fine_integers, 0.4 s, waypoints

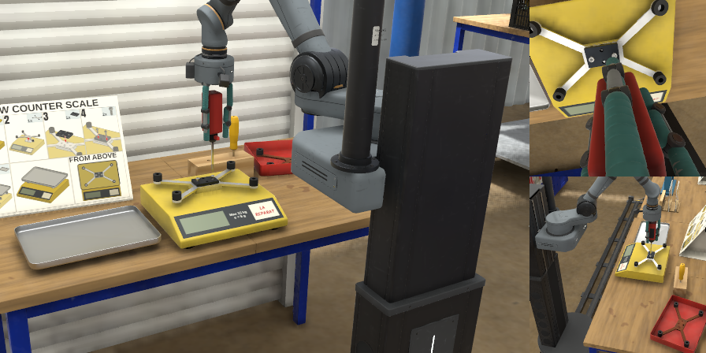R 528 184 229, 1 1 -100, 56 -83 0, 49. Base. Camera -967 877 768, 81 -46 -37, -48 -87 3
52828,18385,22852,-29949,-9218,-152,4857,0,0,0

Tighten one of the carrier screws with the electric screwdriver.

52730,18233,22574,-29746,-9308,-103,3918,3,-16,0
